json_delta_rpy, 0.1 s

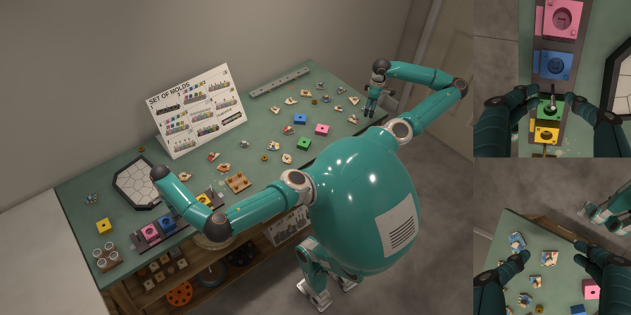R 287 -390 109, 0 -1 -100, -51 86 0, 67, tips 0 -43 145, 12 42 147, -12 42 147. L 369 599 81, 0 0 -100, 100 6 0, 37, tips 0 28 145, 12 -27 147, -12 -27 147. Base. Camera -495 777 1354, 56 -32 -76, -56 -82 -7

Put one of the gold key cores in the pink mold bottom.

{"right": {"grip": 0.54}, "left": {"position": {"x": -0.9, "y": -28.2, "z": -1.5}, "rotation": {"roll": 0.2, "pitch": -0.2, "yaw": 2.3}, "grip": 0.22, "thumb": {"thumb_x": 0.0, "thumb_y": 5.5, "thumb_z": -1.0}, "index": {"index_x": 0.0, "index_y": -5.8, "index_z": -1.0}, "middle": {"middle_x": 0.0, "middle_y": -6.8, "middle_z": -1.0}}}
